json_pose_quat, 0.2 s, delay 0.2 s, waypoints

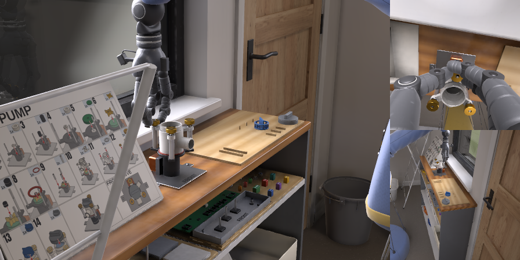R 695 215 1005, 0 0 -100, 14 -99 0, 1, tips 0 -15 175, 15 -5 171, -15 22 178. Camera -175 1274 1427, 54 -78 -32, -82 -57 0
{"arm": {"position": [0.695, 0.215, 1.005], "rotation": [0.002, 0.997, 0.072, -0.001], "gripper": 0.001, "thumb": [0.000, -0.015, 0.175], "index": [0.015, -0.005, 0.171], "middle": [-0.015, 0.022, 0.178]}}

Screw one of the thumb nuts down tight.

{"arm": {"position": [0.694, 0.210, 1.005], "rotation": [0.001, 0.995, -0.099, -0.002], "gripper": 0.000, "thumb": [0.000, 0.012, 0.161], "index": [0.015, -0.012, 0.167], "middle": [-0.015, -0.006, 0.167]}}
